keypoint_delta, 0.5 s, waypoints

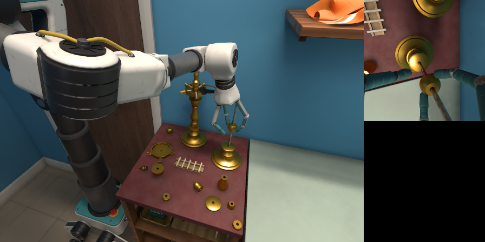R 180 454 562, 24 96 14, 81 -27 52, 42, tips 0 -31 199, 22 12 200, -22 12 200. Camera 638, 0 60 80, 100 1 0

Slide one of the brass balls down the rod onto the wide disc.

R497585498510499508499499501t500500500i494500499m507500498
